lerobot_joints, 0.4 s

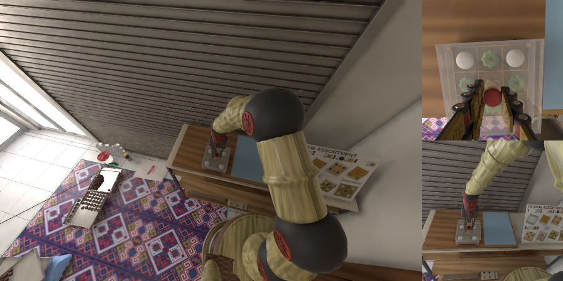R joints -27 16 34 98 1 30 32, 495 227 122, 3 3 -100, -10 -99 -3, 25. Torso joints 301. Base. Camera 35 183 945, 56 9 -83, 15 -99 -1
{"j1.pos": -26.6, "j2.pos": 15.7, "j3.pos": 33.9, "j4.pos": 98.1, "j5.pos": 0.7, "j6.pos": 30.2, "j7.pos": 31.6, "grip.pos": 19, "t1.pos": 301.4, "forward.pos": 0.0, "left.pos": 0.0, "turn_left.pos": 0.0}

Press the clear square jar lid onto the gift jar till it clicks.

{"j1.pos": -26.6, "j2.pos": 16.3, "j3.pos": 34.1, "j4.pos": 97.7, "j5.pos": 0.6, "j6.pos": 29.5, "j7.pos": 32.0, "grip.pos": 12, "t1.pos": 301.4, "forward.pos": 0.1, "left.pos": 0.1, "turn_left.pos": 0.0}
